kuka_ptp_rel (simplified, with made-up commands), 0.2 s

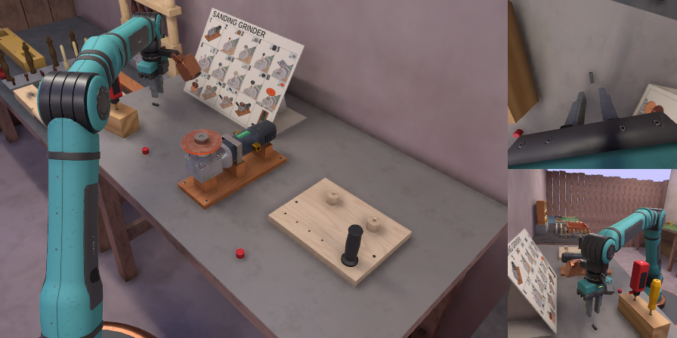R joints -75 28 72 0 79 108, 293 840 59, 0 0 -100, 55 84 0, 25. Base. Camera 341 -538 810, 16 76 -63, 98 -20 0

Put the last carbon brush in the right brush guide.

PTP_REL {A1 0.01, A2 0.31, A3 -0.20, A4 -0.01, A5 0.32, A6 0.66}
